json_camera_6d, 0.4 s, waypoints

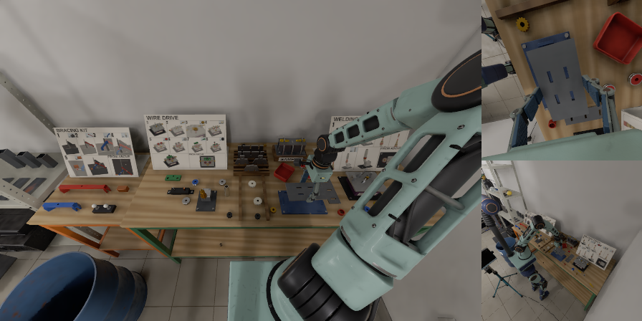R 299 131 750, 1 67 74, -4 -74 67, 89. Base. Camera 731, 0 -67 -74
{"arm": {"position": [0.299, 0.131, 0.750], "rotation": [-0.999, 0.033, -0.020, -0.038, -0.742, 0.670], "gripper": 0.089}, "base": [0.000, 0.000, 0.000]}

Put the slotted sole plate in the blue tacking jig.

{"arm": {"position": [0.293, 0.165, 0.764], "rotation": [-1.000, 0.005, 0.006, 0.000, -0.742, 0.671], "gripper": 0.080}, "base": [0.000, 0.000, 0.000]}
